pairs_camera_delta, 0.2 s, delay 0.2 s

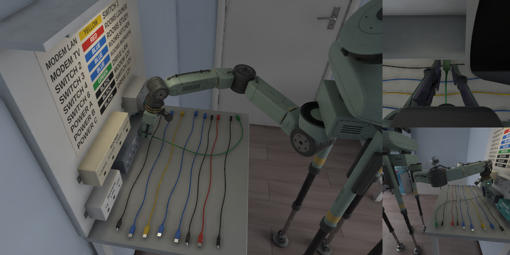R -189 25 1185, -27 68 68, 18 -66 73, 24. Base. Camera 894, 0 -75 -67

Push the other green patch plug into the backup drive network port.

position x=+10 y=-8 z=-9 rotation rx=+0.0 ry=-0.1 rz=+0.1 | base forward=+0 left=+0 turn_left=+0.0
